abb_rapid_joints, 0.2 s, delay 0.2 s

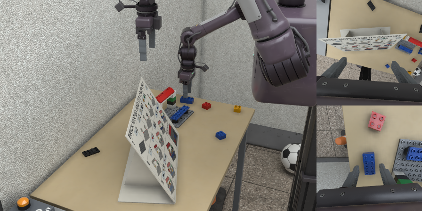R joints 63 73 -93 78 -60 -2 103, 418 -497 50, 0 0 -100, 14 99 0, 49. L joints 152 -4 -138 90 -35 62 -172, 483 -11 446, 0 0 -100, 0 -100 0, 110. Torso joints 877. Base. Camera 183 1153 902, 20 -85 -48, -98 -22 -1
T_ROB_R: MoveAbsJ [62.9,72.8,-92.6,78.3,-60.4,-1.9,103.0], vmax, fine, tool0;
T_ROB_R: g_MoveTo 48.9;
T_ROB_L: MoveAbsJ [152.2,-3.5,-137.9,90.4,-35.0,61.6,-172.0], vmax, fine, tool0;
T_ROB_L: g_MoveTo 110.0;
Set_torso [876.8];
Set_base [0.0,0.0,0.0];

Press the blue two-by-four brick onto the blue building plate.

T_ROB_R: MoveAbsJ [60.9,70.5,-93.0,75.7,-58.1,-2.2,103.2], vmax, fine, tool0;
T_ROB_L: MoveAbsJ [152.2,-3.6,-138.0,90.3,-34.9,61.7,-172.0], vmax, fine, tool0;
Set_base [-0.1,0.0,0.0];
